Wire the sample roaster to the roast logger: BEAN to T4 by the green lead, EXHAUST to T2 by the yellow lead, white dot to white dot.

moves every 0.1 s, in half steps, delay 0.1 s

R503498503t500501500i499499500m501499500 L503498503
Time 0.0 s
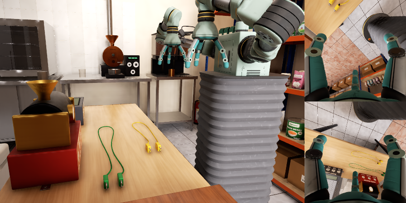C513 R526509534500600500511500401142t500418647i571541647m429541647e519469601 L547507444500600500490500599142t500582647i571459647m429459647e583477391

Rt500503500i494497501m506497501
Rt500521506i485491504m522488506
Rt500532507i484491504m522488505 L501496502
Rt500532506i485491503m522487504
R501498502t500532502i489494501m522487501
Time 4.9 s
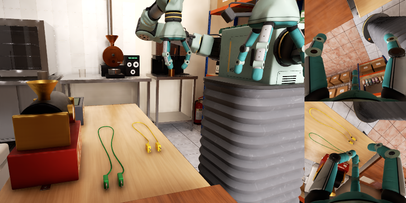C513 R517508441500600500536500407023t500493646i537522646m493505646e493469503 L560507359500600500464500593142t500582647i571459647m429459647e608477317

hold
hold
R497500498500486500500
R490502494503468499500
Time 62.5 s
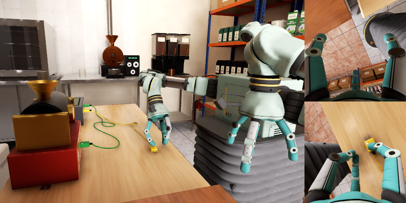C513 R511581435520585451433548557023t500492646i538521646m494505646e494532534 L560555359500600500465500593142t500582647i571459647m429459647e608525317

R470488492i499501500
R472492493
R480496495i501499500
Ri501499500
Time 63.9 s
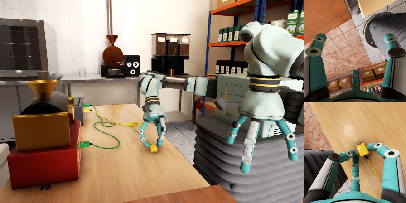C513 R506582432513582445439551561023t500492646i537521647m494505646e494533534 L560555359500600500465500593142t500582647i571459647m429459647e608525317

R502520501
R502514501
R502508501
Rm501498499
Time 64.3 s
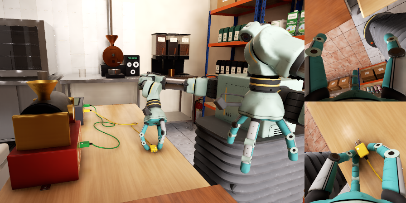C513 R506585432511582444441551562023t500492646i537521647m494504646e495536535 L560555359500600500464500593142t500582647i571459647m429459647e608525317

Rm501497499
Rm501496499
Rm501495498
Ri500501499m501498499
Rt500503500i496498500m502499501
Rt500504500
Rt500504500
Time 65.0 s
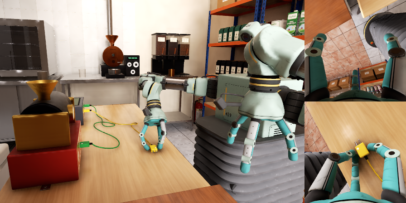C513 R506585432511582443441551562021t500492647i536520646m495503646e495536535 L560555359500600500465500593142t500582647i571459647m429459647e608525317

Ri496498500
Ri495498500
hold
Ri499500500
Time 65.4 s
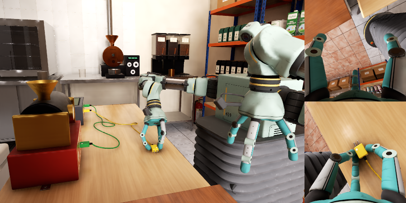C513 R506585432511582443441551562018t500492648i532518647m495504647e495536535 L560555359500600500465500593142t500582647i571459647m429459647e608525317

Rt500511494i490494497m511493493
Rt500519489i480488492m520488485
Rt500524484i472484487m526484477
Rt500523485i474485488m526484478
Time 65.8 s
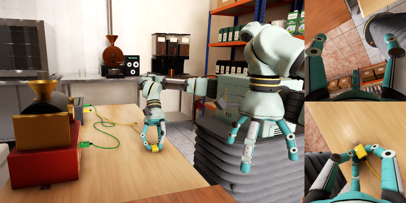C513 R506585432511582444441551562014t500494647i529517646m496503647e495536535 L560555359500600500465500593142t500582647i571459647m429459647e608525317

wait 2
R499482502499502502500
R495464502499506502500
R476438502497524501500t500519488i478487491m523485482
R455422502498544499500t500516491i483490494m518488486
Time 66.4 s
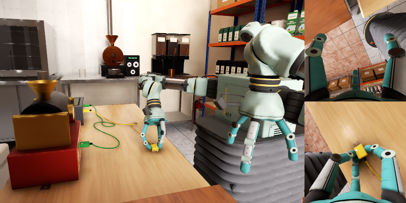C513 R506584432510582443441551563013t500495647i529517646m496504646e495535535 L560555359500600500465500593142t500582647i571459647m429459647e608525317

R426424505496564500500
R404438503496574500500
R390460505495580502500e502472497
R383480503495582502500e497480485
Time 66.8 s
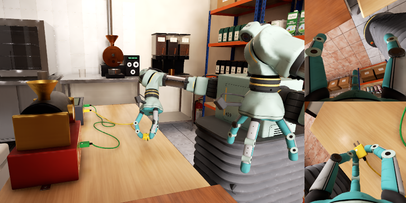C513 R496573432495581441460552575014t500494647i529517646m496504647e496529537 L561555359500600500465500593142t500582647i571459647m429459647e608525317

R382490502495582502500t500517490i481489493m520487485
R382496502495584502500t500519488i478487491m522486482
R380498501494584503500t500521486i476486489m524484479
R380502501495584504500t500522486i475485488m525484478
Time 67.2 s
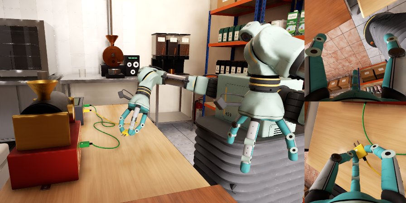C513 R474571432467579449500554584014t500494647i529517646m496504646e495526532 L560555359500600500465500593142t500582647i571459647m429459647e608525317

R381506500495584504500
R385510500495582504500
R400512499497580505500
R419512501497572505500
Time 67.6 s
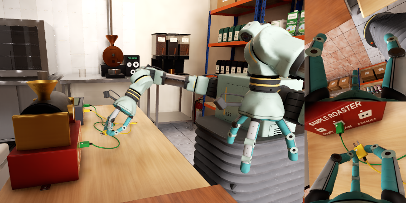C513 R457572433449578463531556576014t500495646i529516646m496504646e493526524 L560555359500600500465500593142t500582647i571459647m429459647e608525317

R445510499499556506500
R468506500500536504500
Rt500519488i478488491m523485482
R495500504499508502500t500516491i482490494m518487486
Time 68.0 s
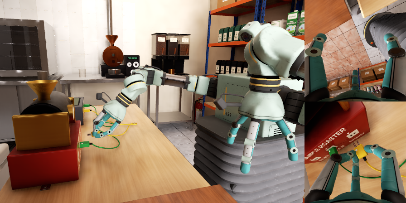C513 R446574433438576482553558562014t500495646i529516646m496504646e491525514 L560555359500600500465500593142t500582647i571459647m429459647e608525317

hold
hold
Ri482490493
R502498501
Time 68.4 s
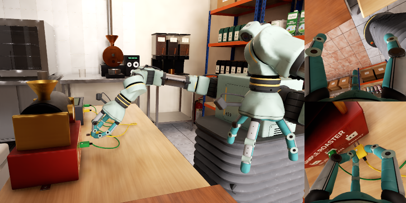C513 R445574433437576484555559560014t500494647i530517646m496504647e491525512 L560555359500600500465500593142t500582647i571459647m429459647e608525317

R500498500t500519488i479488491m522486482
R495498497498502499500t500523484i473484486m527483476
R485500494t500524484i472484486m528482475
R479500493497502498500
R476498493
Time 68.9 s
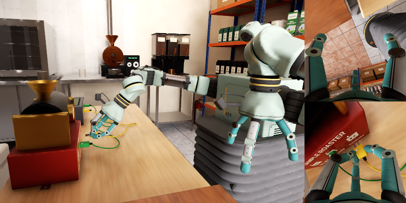C513 R444574432437576484555559559013t500495646i529516646m497504646e491525512 L560555359500600500465500593142t500582647i571459647m429459647e608525317

R475498495i472484486
R475496495
R475498495500500500500
R477498496
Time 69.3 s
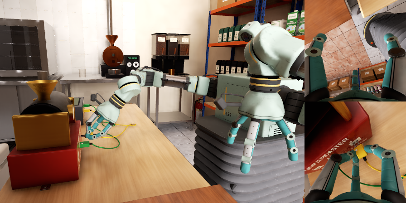C513 R440574431437576483556559558013t500495646i529516646m497504646e491527510 L560555359500600500465500593142t500582647i571459647m429459647e608525317

R477498496
R477498496t500526481i468481483m531480470
R478498499t500528478i465479479m533478465
R477498501t500530476i462476476m536477461
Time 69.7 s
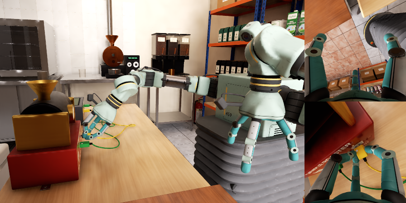C513 R438574430438577484557558558013t500496646i528519645m496505646e491527508 L561555359500600500465500593142t500582647i571459647m429459647e608525317

R476498502i463476476
R477498503
hold
hold
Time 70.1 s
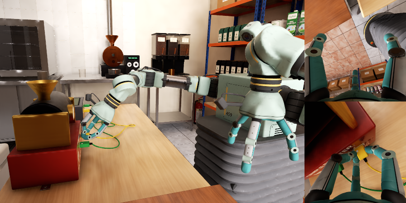C513 R436574430438577484557558558013t500497645i528519645m497506646e491527507 L561555359500600500465500593142t500582647i571459647m429459647e608525317

hold
R493500505
R502500505
R506500506
R509500505
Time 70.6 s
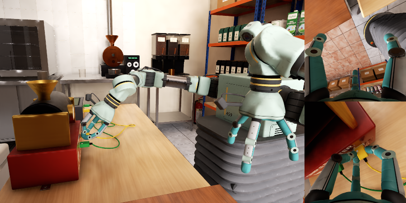C513 R436574430438577484557558558013t500497645i528519645m497506646e491527507 L561555359500600500465500593142t500582647i571459647m429459647e608525317

R507500504
hold
hold
hold
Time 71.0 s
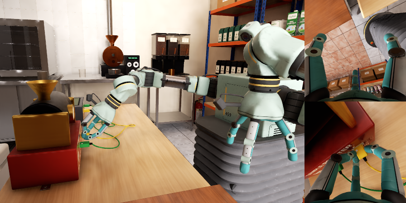C513 R437574430437576484556559558013t500496646i529517645m497505646e491527508 L560555359500600500465500594142t500582647i571459647m429459647e608525317

hold
Rt500513491i479488490m522484480
Rt500498500i514508500m498498499
Rm498499499
Ri514510499
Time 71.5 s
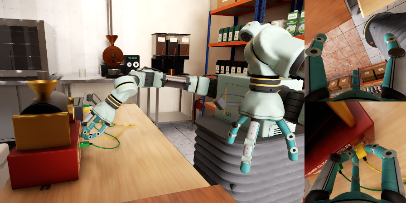C513 R437574430437576483556559558017t500493646i533518645m496504646e491527508 L560555359500600500465500593142t500582647i571459647m429459647e608525317

Ri508506500
Ri499500501
Ri495497501
Ri495496501
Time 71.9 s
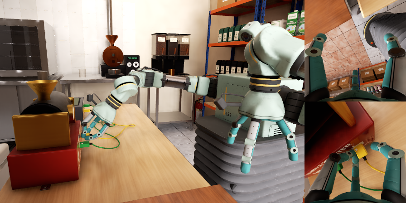C513 R437575430437576484556559558027t500493646i542525646m494505646e491527508 L560555359500600500464500593142t500582647i571459647m429459647e608525317

hold
hold
R506488501t500481500i484491500m483508500
R512476502t500478500i492495500m476512500
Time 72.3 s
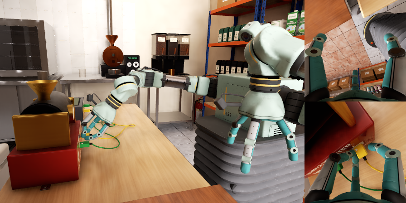C513 R437574430437576484556559558024t500492646i538522646m494505646e491527508 L560555359500600500465500593142t500582647i571459647m429459647e608525317

R519464504t500468500i501501500m471516501
R522450506t500460501i515509500m472516501
R536428509t500458500i517510499m480512500
R553408516t500460499i511506500
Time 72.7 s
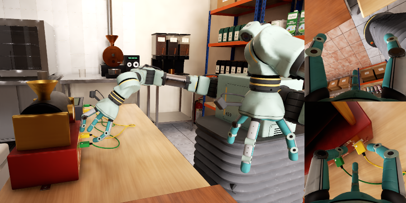C513 R441570431438576484556558558065t500467644i539523647m463521647e491525509 L561555359500600500465500594142t500582647i571459647m429459647e608525317

R571398524t500464498i503502500
R593406531t500497500m498501500
R600414535t500512502
R596428533t500516503
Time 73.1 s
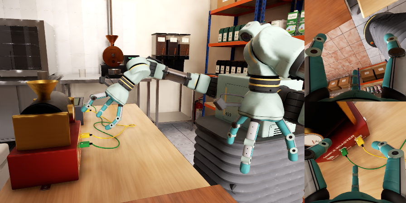C513 R453554434437576483556559558096t500438645i546526647m455526647e495512515 L560555359500600500465500593142t500582647i571459647m429459647e608525317

R575446526
R553464520
R530480512t500502500
hold
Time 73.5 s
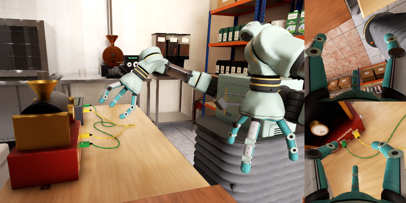C513 R463547437437576483556559558090t500447647i545526647m455526647e497507517 L561555359500600500464500593142t500582647i571459647m429459647e608525317

hold
hold
hold
hold
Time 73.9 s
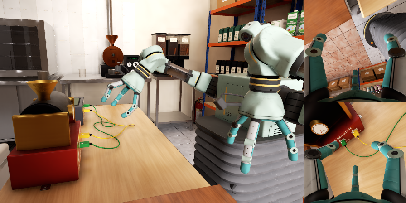C513 R464547438437576484556559558089t500448646i545526647m455526647e497506518 L560555359500600500465500593142t500582647i571459647m429459647e608525317

hold
hold
hold
hold
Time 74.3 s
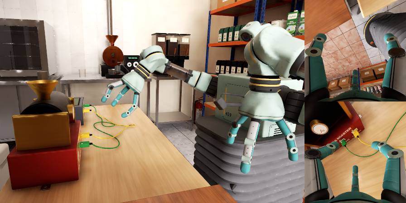C513 R464547438437576484556559558089t500448646i545526647m455526647e497506518 L560555359500600500465500593142t500582647i571459647m429459647e608525317

hold
hold
hold
hold
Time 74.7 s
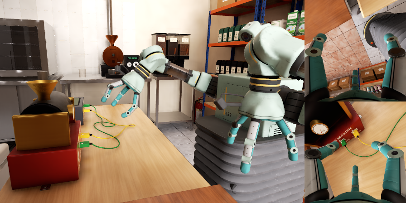C513 R464547438437576484556559558089t500448646i545526647m455526647e497506518 L560555359500600500465500593142t500582647i571459647m429459647e608525317

done
